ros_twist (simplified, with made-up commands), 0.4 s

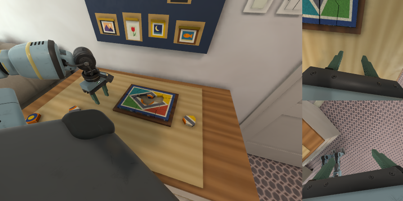R 376 -446 333, 0 0 -100, 0 -100 0, 110. L 334 524 69, 1 0 -100, -96 -28 -1, 55. Base. Head 43 46. Camera 197 55 477, 51 48 -71, 68 -73 0

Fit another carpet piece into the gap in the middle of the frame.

right_twist: {linear: {x: 0.000, y: 0.000, z: 0.000}, angular: {x: 0.00, y: 0.00, z: 0.00}}
right_gripper: {position: 0.110}
left_twist: {linear: {x: -0.221, y: 0.133, z: -0.011}, angular: {x: 0.01, y: -0.01, z: -0.19}}
left_gripper: {position: 0.055}
cmd_vel: {linear: {x: 0.000, y: 0.000}, angular: {z: 0.000}}
head: {pan: 0.00, tilt: 0.00}
